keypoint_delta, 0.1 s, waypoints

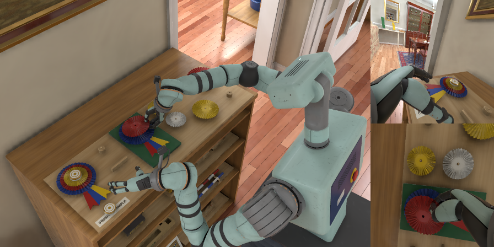R -151 996 943, -89 46 -4, 45 88 16, 0, tips 20 58 90, 18 68 105, 3 66 106. L -179 964 677, -55 53 64, 76 0 65, 81, tips 13 9 104, 18 -88 105, 4 -88 105. Base. Camera 1073, 0 73 68, 100 -1 0

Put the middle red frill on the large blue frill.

R500507499501500501501500501t500506494i500495500m500499500 L502500502496500498498499496t500500501i500500500m500500500 B501500500
